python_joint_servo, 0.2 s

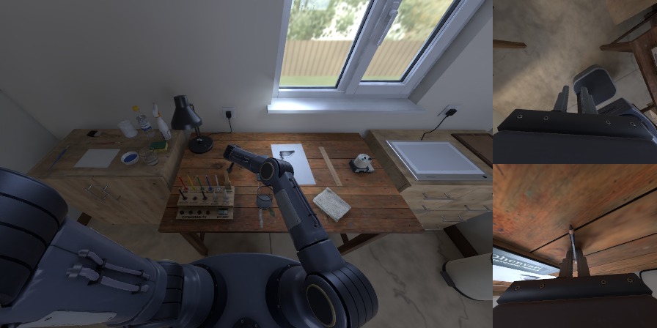R joints -17 94 16 34 -79 57 -92, 716 9 16, 49 -29 -82, 50 87 -1, 8. L joints 99 -20 -1 119 4 61 -52, 26 474 283, 0 0 -100, 77 -64 0, 23. Torso joints 521. Base. Head 0 50. Camera 50 2 780, 64 0 -77, 0 -100 0
right.servo_j([-0.297, 1.637, 0.272, 0.600, -1.374, 0.996, -1.606])
right.gripper.move(0.008)
left.servo_j([1.733, -0.341, -0.018, 2.077, 0.065, 1.060, -0.900])
left.gripper.move(0.023)
torso.move(0.521)
base.move(0.000, 0.000, 0.000)
head.move(0.000, 0.871)

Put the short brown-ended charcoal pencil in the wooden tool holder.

right.gripper.move(0.000)
